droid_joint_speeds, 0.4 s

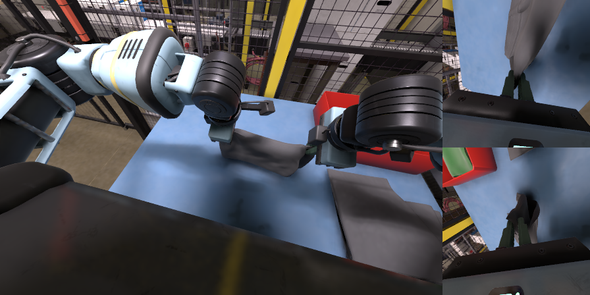R joints 133 43 -101 129 -105 81 -3, 460 -158 183, 40 0 -91, -91 -1 -40, 10. L joints 120 28 -87 121 71 -93 3, 465 69 182, 40 -1 -92, -92 0 -40, 9. Torso joints 407. Base. Head 14 54. Camera 184 18 502, 56 14 -81, 25 -97 0

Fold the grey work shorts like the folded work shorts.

[0.12, -0.05, 0.13, -0.30, 0.29, 0.06, -0.29, 0.95, 0.16, -0.02, 0.11, -0.29, 0.24, -0.02, -0.27, 0.95, -0.001, 0.000, 0.000, 0.000, 0.00, 0.00]
